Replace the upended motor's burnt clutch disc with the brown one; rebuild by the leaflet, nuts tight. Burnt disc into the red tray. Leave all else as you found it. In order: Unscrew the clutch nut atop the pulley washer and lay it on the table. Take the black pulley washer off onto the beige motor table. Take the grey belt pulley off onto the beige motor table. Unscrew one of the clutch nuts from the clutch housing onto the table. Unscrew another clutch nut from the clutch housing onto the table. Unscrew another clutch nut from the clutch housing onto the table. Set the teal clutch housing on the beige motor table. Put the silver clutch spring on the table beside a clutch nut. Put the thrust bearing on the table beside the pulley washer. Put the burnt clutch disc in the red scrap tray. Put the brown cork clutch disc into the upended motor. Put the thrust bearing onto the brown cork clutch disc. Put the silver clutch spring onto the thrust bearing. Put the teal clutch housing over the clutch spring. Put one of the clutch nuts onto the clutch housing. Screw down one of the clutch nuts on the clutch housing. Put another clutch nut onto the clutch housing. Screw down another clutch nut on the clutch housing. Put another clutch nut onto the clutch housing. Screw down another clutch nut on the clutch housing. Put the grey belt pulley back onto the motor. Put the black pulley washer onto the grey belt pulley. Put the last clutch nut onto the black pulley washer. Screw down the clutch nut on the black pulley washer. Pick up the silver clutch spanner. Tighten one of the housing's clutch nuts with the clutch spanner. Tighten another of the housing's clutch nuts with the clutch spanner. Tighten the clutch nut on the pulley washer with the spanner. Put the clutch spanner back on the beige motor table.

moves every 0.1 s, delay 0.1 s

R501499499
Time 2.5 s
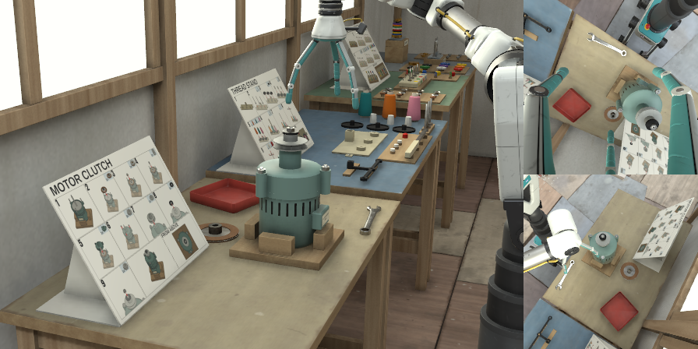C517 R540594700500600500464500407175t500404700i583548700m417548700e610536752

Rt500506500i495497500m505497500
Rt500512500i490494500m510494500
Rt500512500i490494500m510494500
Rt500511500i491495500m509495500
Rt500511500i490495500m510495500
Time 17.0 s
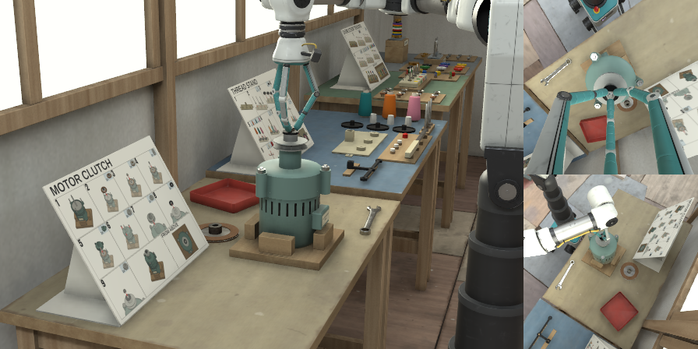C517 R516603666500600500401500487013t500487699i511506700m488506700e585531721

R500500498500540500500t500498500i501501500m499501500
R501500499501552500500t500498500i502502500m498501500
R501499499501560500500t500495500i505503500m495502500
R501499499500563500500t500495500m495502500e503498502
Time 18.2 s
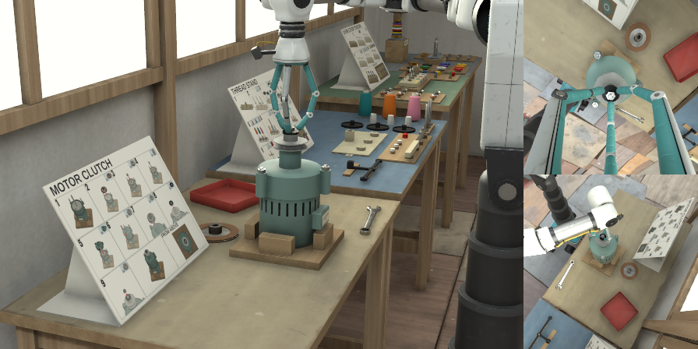C517 R516603666500600500536500593027t500480700i517510700m483510700e585529721

R501499498501564500500
R500499499501564500500
R500499498500563500500
R500499499500563500500
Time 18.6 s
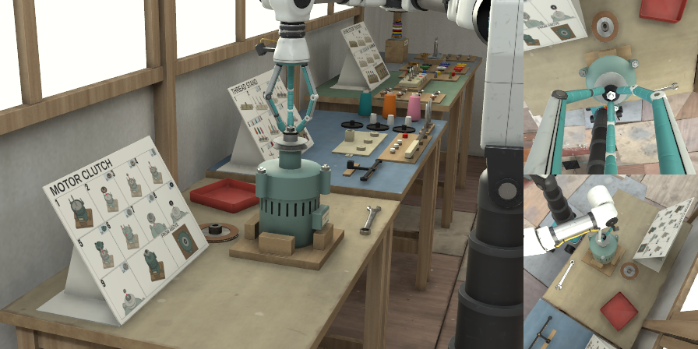C517 R516603666500600500592500540027t500480700i517510700m483510700e585529721

R501499499500563500500
R501499499500564500500
R501499499500564500500
R501499499500564500500
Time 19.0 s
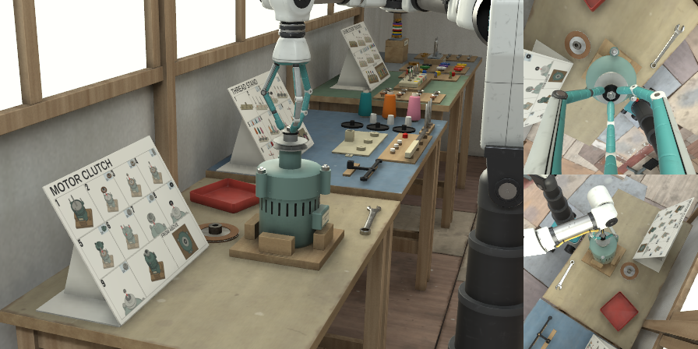C517 R516603666500600500593500464027t500480700i517510700m483510700e585529721

R501499498500563500500
R501499498500563500500
R501499498500564500500
R501500499500564499500
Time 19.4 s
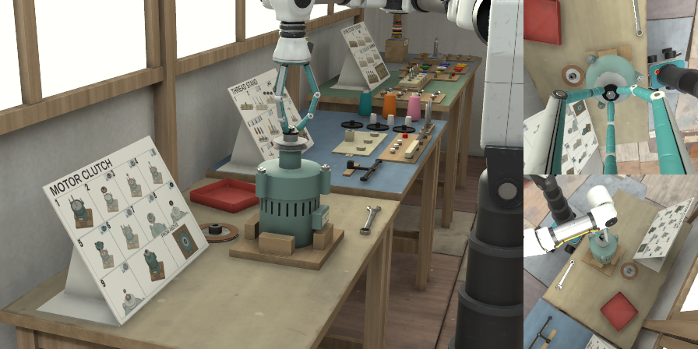C517 R516603666500600500541500409027t500480700i517510700m483510700e585530721

R501500499500564499500
R500499499500560500500
R500499498500542500500
hold
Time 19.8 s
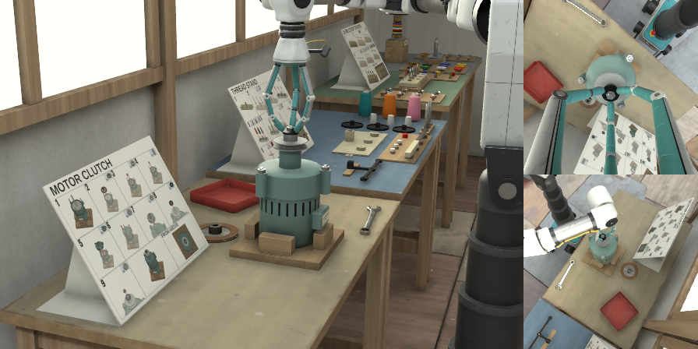C517 R516603666500600500475500403027t500480700i517510700m483510700e585530721

hold
hold
R501499499
Rt500503500i497498500m503498500
R501499499501498500500t500505500i495497500m505497500
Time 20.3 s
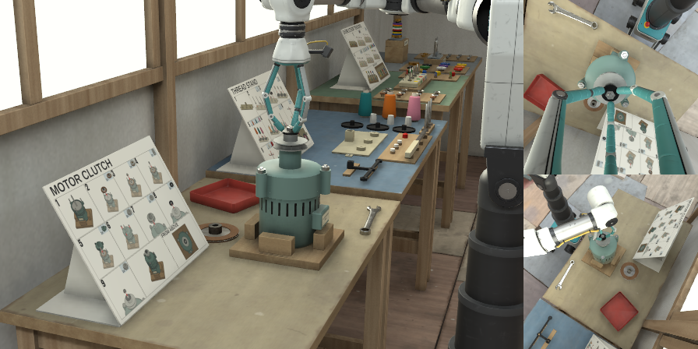C517 R516603666500600499458500409027t500480700i517510700m483510700e585531721

R501499499501494500500t500505500m505497500
R501499498500485500500t500505500i495497500m505497500
R501499498500475500500t500505500i495497500m505497500
R501499499500460500500t500501500i499499500m506497500
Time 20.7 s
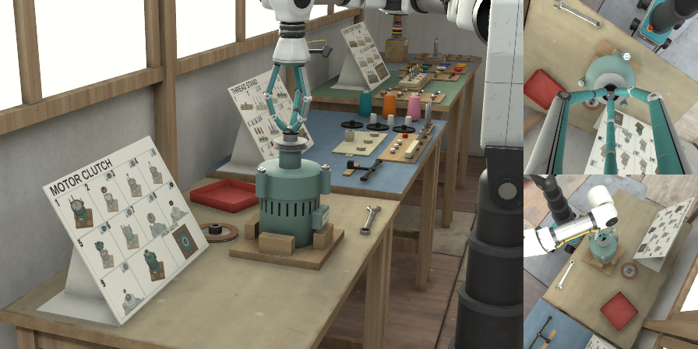C517 R516603666500600500468500405015t500486700i512507700m488507700e585531721

R500499499500448500500t500504498i495497497m507497497
R500500499500440500500t500508496i490493495m512495494
R501500499500437500500t500509497m511495495
R501499499500436500500t500509497i488491495m512494495
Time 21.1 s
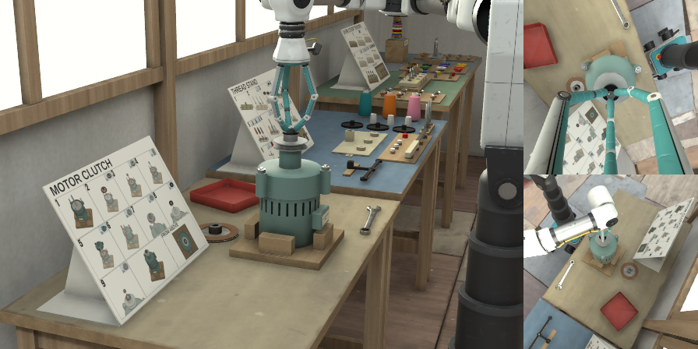C517 R516603666500600500530500405013t500487699i511507700m490506700e585532721

R501499499500436500500i487491495m513493495
R501499499500436501500t500510497i486490494m515492494
R501499499500436501500
R501499499500437501500
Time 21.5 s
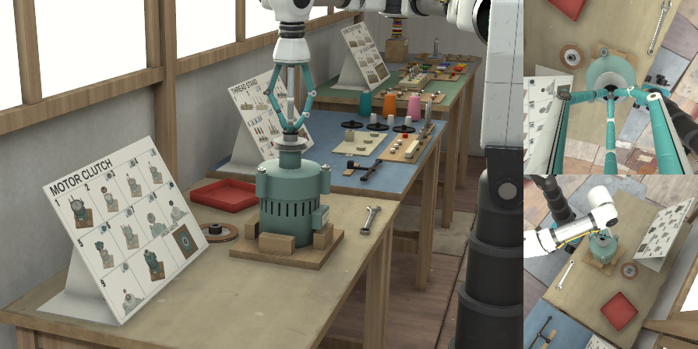C517 R516603666500600500589500454012t500487699i511507699m489506699e585533721

R500499499500437500500
R500499499500436500500
R500499499500436500500
R500499499500436501500
